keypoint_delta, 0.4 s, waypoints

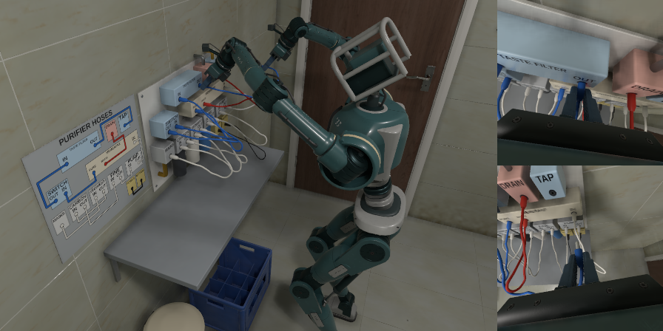R 76 517 1517, -57 80 17, 27 -1 96, 13. L -163 538 1354, -59 76 25, 38 -1 92, 13. Base. Camera 1763, 1 56 83, 100 -1 0

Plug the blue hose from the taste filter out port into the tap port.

R491501499504501511497501487 L501501500507500513496500485 B500500500
